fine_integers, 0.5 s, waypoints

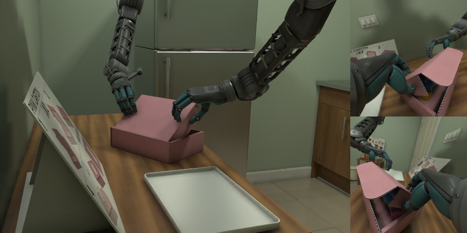R 147 -104 111, -22 52 -83, 38 82 42, 39, tips 14 18 125, 21 73 126, 3 72 125, -13 67 122. L 42 74 124, 35 -43 -83, -91 5 -41, 38, tips 15 -19 124, 20 -72 125, 4 -73 125, -12 -69 121. Base. Camera 457 1029 365, -36 -90 -23, -93 37 2
14650,-10364,11143,-4647,-26931,-7139,3929,1431,1797,12479,2063,7259,12555,340,7193,12520,-1278,6655,12167,4228,7356,12412,19530,-22624,9139,3847,1461,-1887,12412,2042,-7185,12532,405,-7283,12529,-1222,-6896,12134,0,0,0

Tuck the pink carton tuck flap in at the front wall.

14502,-10358,11014,-4674,-26919,-7109,3737,1526,1889,12480,2040,7150,12546,444,7189,12520,-1280,6610,12159,928,6089,18622,22035,-21527,7663,3920,1542,-1949,12410,2142,-7435,12532,405,-7418,12529,-1222,-7524,12134,-1,-5,2
